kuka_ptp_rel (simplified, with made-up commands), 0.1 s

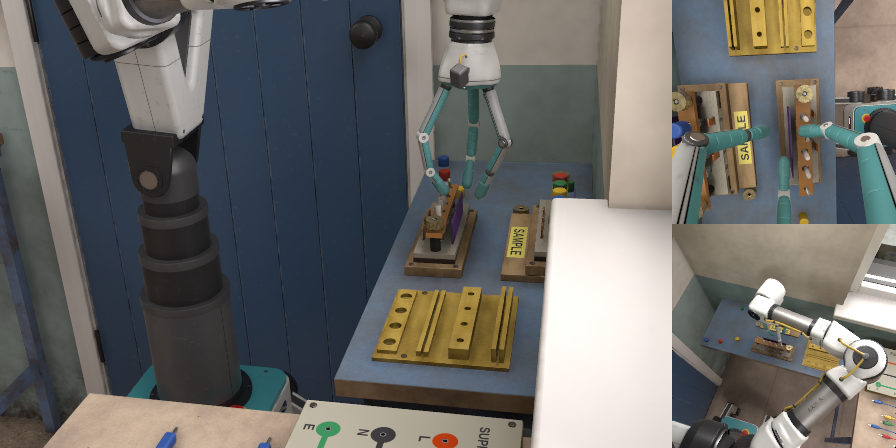R joints 116 39 -109 118 102 -83 -72, 525 -137 103, -5 -8 -100, -84 55 0, 41, tips 0 -27 200, 23 14 199, -23 14 200. Torso joints 279. Base. Camera 668 -1287 569, -25 88 -41, 97 25 -7

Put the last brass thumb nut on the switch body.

PTP_REL {A1 -1.20, A2 -3.04, A3 0.36, A4 -2.41, A5 -0.78, A6 -0.74, A7 -6.24}
GRIP(41.2)
